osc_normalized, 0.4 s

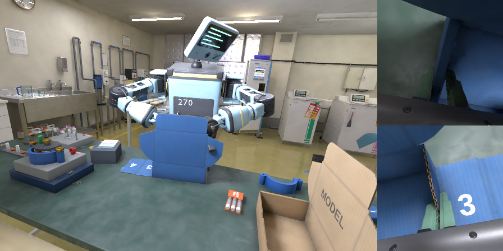R 504 -110 24, 53 0 -85, 1 -100 0, 3. L 486 119 35, 1 1 -100, 1 -100 -1, 21. Base. Camera 1256 126 449, -96 -12 -27, -14 99 6

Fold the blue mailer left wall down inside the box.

[0.000, 0.000, 0.000, 0.000, 0.000, 0.000, 1.00, 0.001, -0.003, 0.012, -0.048, 0.008, 0.007, 0.82, 0.000, 0.000, 0.000]
